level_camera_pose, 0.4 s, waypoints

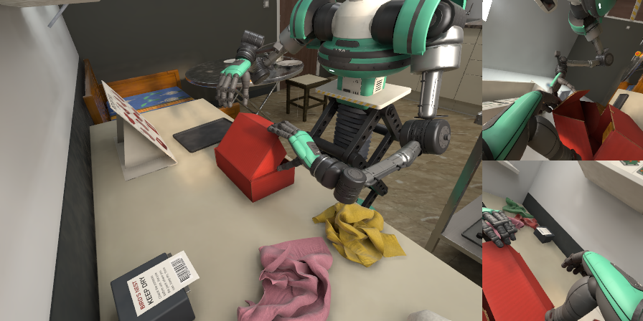R -35 267 759, -12 95 -27, -50 -30 -81, 83, tips 15 -2 124, 21 96 125, 4 96 126, -12 97 121, -27 96 107. L 76 354 600, -70 42 58, 2 83 -56, 94, tips 15 7 124, 21 -102 125, 4 -101 125, -13 -101 122, -28 -100 105. Base. Camera 1298, -4 54 84, 100 8 0
R491567440488595473450470419083t500500500i500500500m500500500r500500500l500500500 L519588400430542558502583444094t500500500i500500500m500500500r500500500l500500500 B500500500

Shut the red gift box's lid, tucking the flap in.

R505570425498600496420496440084t500499500l499502500 L519589400430542558503582443091t500499500i500506502
